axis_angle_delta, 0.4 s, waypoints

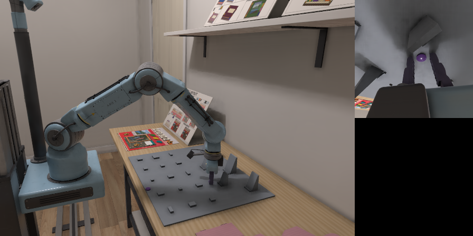R 596 -220 21, -1 0 -100, -50 -87 0, 30. Base. Camera 114 -1023 541, 37 89 -28, 93 -38 0

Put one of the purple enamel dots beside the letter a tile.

position: -0.2 -0.3 -0.2; rotation: -0.39 -0.45 -0.80 0.6; gripper: 0.9
base: 0.0 0.1 0.0
